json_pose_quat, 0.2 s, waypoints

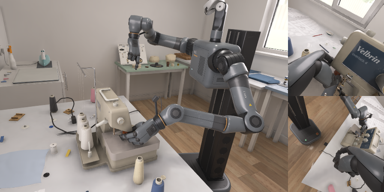R 521 -90 1073, 22 -52 -83, -16 82 -55, 0, tips 35 77 95, 30 110 121, 6 40 65, -13 38 60. L 571 398 862, 69 -50 -52, -48 -86 19, 6, tips 16 -30 123, 25 -60 125, 6 -45 64, -14 -43 57. Base. Camera 605 1051 1312, -14 -91 -38, -99 12 6
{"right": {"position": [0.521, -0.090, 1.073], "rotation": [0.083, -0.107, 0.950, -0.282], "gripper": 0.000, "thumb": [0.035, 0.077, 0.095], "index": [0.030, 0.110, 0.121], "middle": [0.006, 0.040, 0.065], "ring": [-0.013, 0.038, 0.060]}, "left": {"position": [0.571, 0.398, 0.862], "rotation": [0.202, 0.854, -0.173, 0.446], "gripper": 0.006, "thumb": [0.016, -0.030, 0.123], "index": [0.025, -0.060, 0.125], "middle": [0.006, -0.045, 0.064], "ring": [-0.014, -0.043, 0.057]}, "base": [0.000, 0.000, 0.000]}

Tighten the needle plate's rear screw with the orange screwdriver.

{"right": {"position": [0.521, -0.089, 1.073], "rotation": [0.083, -0.105, 0.950, -0.282], "gripper": 0.001, "thumb": [0.035, 0.077, 0.094], "index": [0.029, 0.110, 0.121], "middle": [0.006, 0.040, 0.066]}, "left": {"position": [0.572, 0.398, 0.859], "rotation": [0.226, 0.845, -0.216, 0.433], "gripper": 0.000, "thumb": [0.021, -0.052, 0.116], "index": [0.023, -0.036, 0.115], "ring": [-0.013, -0.043, 0.057]}, "base": [0.000, 0.000, 0.001]}
